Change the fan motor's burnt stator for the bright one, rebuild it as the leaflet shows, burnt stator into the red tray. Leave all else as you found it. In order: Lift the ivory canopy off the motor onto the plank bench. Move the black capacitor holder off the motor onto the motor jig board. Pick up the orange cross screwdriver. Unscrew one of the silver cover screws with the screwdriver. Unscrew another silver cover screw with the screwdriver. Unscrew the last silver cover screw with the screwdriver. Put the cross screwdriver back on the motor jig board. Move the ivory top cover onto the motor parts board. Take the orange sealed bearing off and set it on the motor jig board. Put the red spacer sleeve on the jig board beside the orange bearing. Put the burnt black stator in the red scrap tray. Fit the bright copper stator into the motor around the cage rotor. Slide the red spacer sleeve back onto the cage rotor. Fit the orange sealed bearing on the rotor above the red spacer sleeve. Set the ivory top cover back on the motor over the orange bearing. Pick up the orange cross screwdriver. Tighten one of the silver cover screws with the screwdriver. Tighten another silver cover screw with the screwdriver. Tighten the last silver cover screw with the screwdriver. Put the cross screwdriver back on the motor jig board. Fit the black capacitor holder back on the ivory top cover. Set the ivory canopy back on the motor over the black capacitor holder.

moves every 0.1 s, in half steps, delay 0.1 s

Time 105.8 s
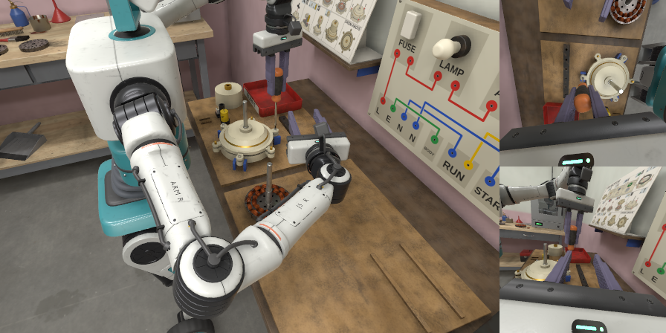C542 R534612419494506600600499506054e485598300 L520616455500600500420500439029e475557515

L496504499499390498500e490480501
L501504502498392501500
L500504500498392501500e493480496
L499504498500392500500
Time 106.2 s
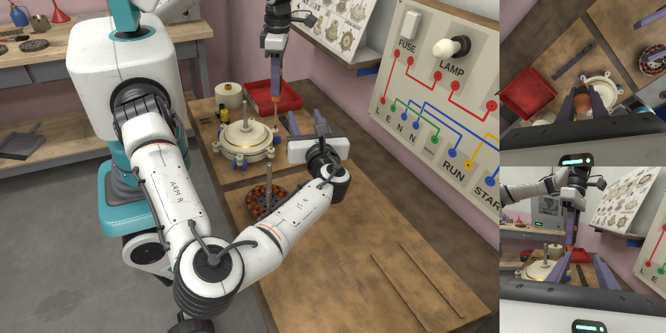C542 R534612419494506600600499506054e485598299 L520616455500600500489500401029e474553514

L499504498500392500500e491476492
L500504500498392501500
L500504500498392501500
L499504498500392500500e491474490
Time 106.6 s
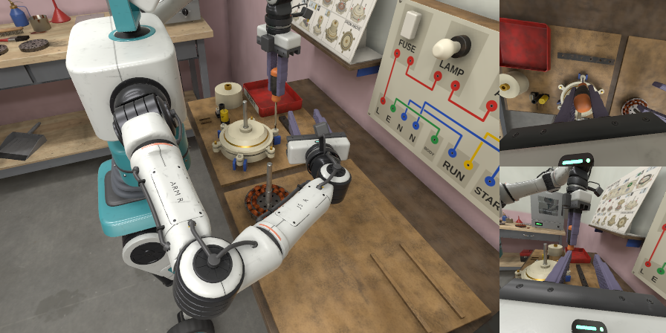C542 R534612419494506600600499506054e485598299 L520616455500600500556500417029e472548513

L499504498500392500500
L499504498500400500500e490474486
L500498500500436500500
L500490500500484500500
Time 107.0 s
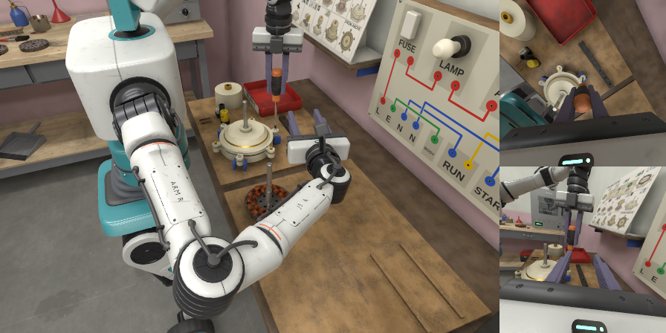C542 R534613419494506600600499506054e485598300 L520616455500600500600500491029e470542511

L500490500500540500500
L500494500500584500500
L499500502500604500500e509522510
L501500502500606500500
